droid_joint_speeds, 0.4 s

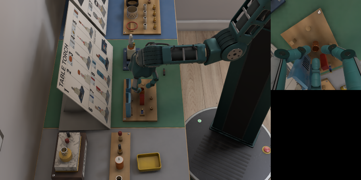R joints 48 16 84 -38 -87 -109, 304 -353 69, 0 0 -100, 52 85 0, 27, tips 0 -22 152, 19 11 152, -19 11 153. Torso joints 822. Base. Camera 1082 65 1209, -52 -30 -80, -48 88 -1

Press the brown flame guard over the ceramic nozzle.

[0.00, -0.01, 0.00, 0.00, 0.01, 0.01, 0.81, 0.000, 0.000, 0.000, 0.000, 0.000, 0.000, 0.000, 0.000, 0.000, 0.000, 0.000, 0.000, 0.000]
